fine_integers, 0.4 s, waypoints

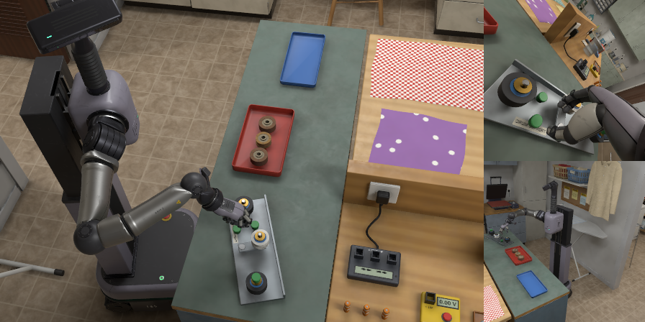R 429 -333 985, 0 0 -100, 97 -23 0, 34, tips 12 16 105, 20 62 106, 5 63 105, -8 34 55. Base. Camera 528 -1163 2381, -5 60 -80, 100 -1 -7
42891,-33333,98463,24613,19436,3,3381,1239,1606,10454,2003,6241,10565,533,6252,10509,-828,3357,5537,0,0,0

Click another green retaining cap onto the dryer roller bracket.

42585,-32384,93115,24629,19503,32,3359,1251,1581,10455,2000,6209,10562,529,6260,10505,-826,3361,5472,-3,-6,1
